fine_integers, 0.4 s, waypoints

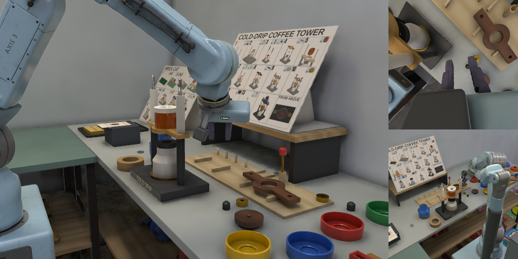R 539 -178 965, 30 42 -86, 81 -59 -1, 26. Camera 115 -840 1146, 48 85 -21, 87 -49 0
53862,-17819,96472,-24994,-12739,-6885,2605

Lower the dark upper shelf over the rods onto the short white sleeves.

63471,-20200,86892,-26014,-16021,-1980,2604
